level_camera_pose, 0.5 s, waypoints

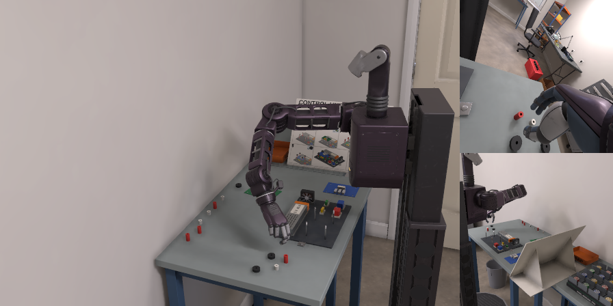R 109 907 1351, 1 100 0, 48 0 -88, 28, tips 12 19 104, 20 60 105, 5 60 105, -9 34 55, -18 32 50. Base. Camera 992, -2 41 91, 100 5 0
R527727588501600500548500412028t500500500i500500500m500500500r500500500l500500500 B500500500

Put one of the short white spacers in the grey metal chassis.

R523734575500600500534500406029
